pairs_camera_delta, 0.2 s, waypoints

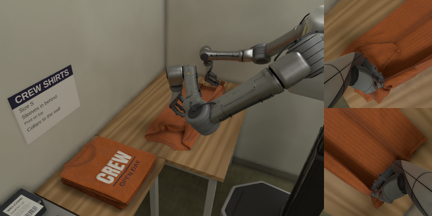R 381 -161 1637, 77 64 1, -48 57 67, 0, tips 17 43 135, 26 55 135, 5 54 136, -12 51 131. L 133 26 1263, 66 74 13, 62 -43 -65, 0, tips 18 -47 134, 27 -57 137, 4 -55 135, -11 -51 132. Base. Camera 854, 0 -83 -56

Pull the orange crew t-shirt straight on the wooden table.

R: position x=-6 y=-1 z=+3 rotation rx=-0.6 ry=+0.5 rz=-0.7 thumb thumb_x=+6 thumb_y=+44 thumb_z=-25 index index_x=-6 index_y=-23 index_z=-13 middle middle_x=+0 middle_y=-14 middle_z=-8 | L: position x=-14 y=+1 z=+8 rotation rx=-0.6 ry=+0.5 rz=-0.7 thumb thumb_x=+6 thumb_y=-41 thumb_z=-24 index index_x=-8 index_y=+28 index_z=-14 middle middle_x=+1 middle_y=+13 middle_z=-7 | base forward=+0 left=+0 turn_left=+0.0
